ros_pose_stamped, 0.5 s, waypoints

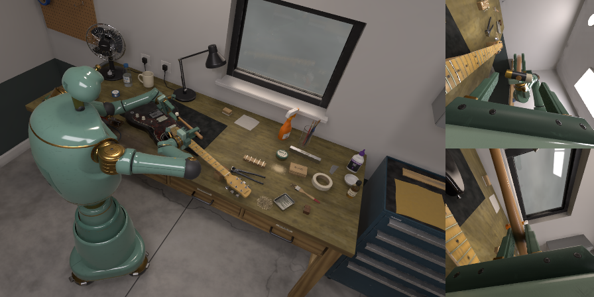R 552 -181 198, 100 4 0, 0 -1 100, 21. L 548 14 198, -5 -100 1, -28 2 96, 83. Base. Camera -246 -1054 1225, 55 46 -69, 72 -68 12
right_pose: {position: {x: 0.5524, y: -0.1813, z: 0.1976}, orientation: {x: 0.494, y: 0.505, z: 0.512, w: 0.488}}
right_gripper: {position: 0.0207}
left_pose: {position: {x: 0.5477, y: 0.0139, z: 0.1982}, orientation: {x: 0.695, y: -0.118, z: 0.084, w: 0.704}}
left_gripper: {position: 0.0834}
base: {forward: 0.0000, left: 0.0000, turn_left: 0.000}

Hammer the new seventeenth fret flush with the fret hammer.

right_pose: {position: {x: 0.5522, y: -0.1819, z: 0.1979}, orientation: {x: 0.495, y: 0.504, z: 0.514, w: 0.487}}
right_gripper: {position: 0.0000}
left_pose: {position: {x: 0.5468, y: -0.0200, z: 0.1968}, orientation: {x: 0.697, y: -0.110, z: 0.093, w: 0.703}}
